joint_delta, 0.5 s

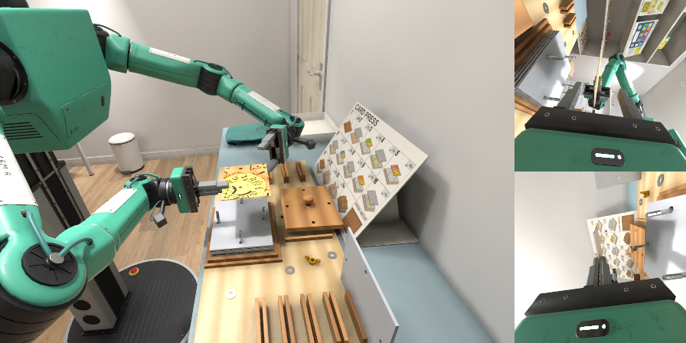R joints 50 45 -108 127 -52 -94 16, 492 -169 988, 100 0 0, 0 0 -100, 1. L joints 68 14 -96 53 -10 79 -25, 601 -61 999, -51 -86 -5, -8 -1 100, 71. Torso joints 739. Base. Camera 575 -731 1360, 0 86 -51, 100 -5 -7

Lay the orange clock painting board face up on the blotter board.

R454481466421445505567499 L565586467687326344353505 B500500500
